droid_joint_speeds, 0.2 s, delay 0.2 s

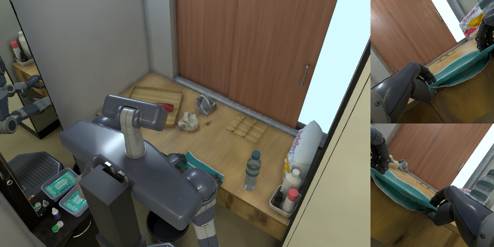R joints -70 -19 20 80 -104 -40 127, 439 -57 802, 68 15 -72, 72 8 69, 10, tips 16 37 123, 21 61 125, 4 62 125, -13 59 122, -28 61 110. L joints -43 -24 16 85 48 21 -31, 437 130 804, 64 -17 -75, -75 7 -66, 12, tips 15 -36 123, 21 -62 124, 4 -63 124, -13 -60 122, -27 -62 109. Torso joints 653. Base. Camera -410 -548 2235, 55 43 -72, 60 -80 -1

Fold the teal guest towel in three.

[0.00, 0.00, 0.00, 0.00, 0.00, 0.00, 0.00, 0.89, -0.001, -0.005, 0.000, 0.000, 0.000, 0.000, 0.000, 0.000, 0.000, -0.001, -0.011, 0.000, 0.000, 0.000, 0.000, 0.00, 0.00, 0.00, 0.00, 0.00, 0.00, 0.00, 0.88, 0.000, 0.008, 0.005, 0.000, 0.000, 0.000, 0.000, 0.000, 0.000, 0.000, 0.000, 0.000, 0.000, 0.000, 0.000, 0.000, 0.000, 0.000, 0.00]
